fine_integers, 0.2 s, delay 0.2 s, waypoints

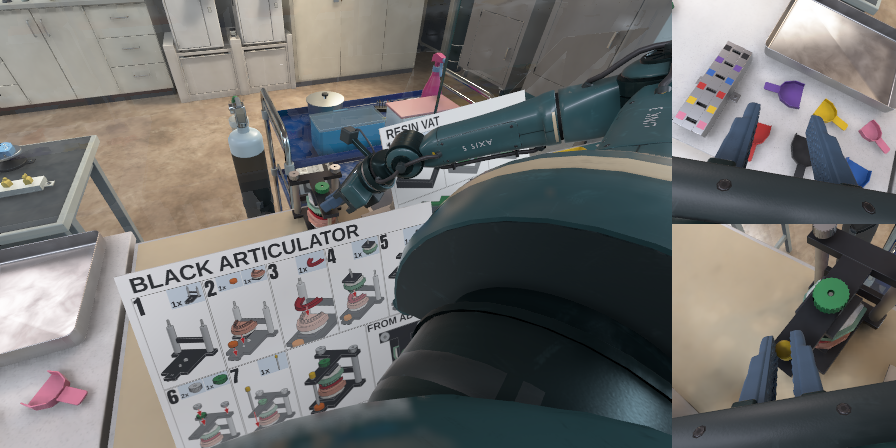R 436 -446 990, 66 18 -73, 27 -96 1, 14. L 541 388 1139, 68 -19 -71, -26 -97 0, 43. Base. Head -49 43. Camera 84 -62 1420, 48 -55 -69, -75 -66 0
43603,-44556,99016,-28092,-3868,-11140,1356,54133,38795,113929,27903,-3652,11452,4325,0,0,0,-8524,7564

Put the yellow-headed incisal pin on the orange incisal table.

43597,-44553,99012,-28094,-3872,-11140,2756,54151,38801,113972,27907,-3665,11371,4325,36,54,5,-8504,7564
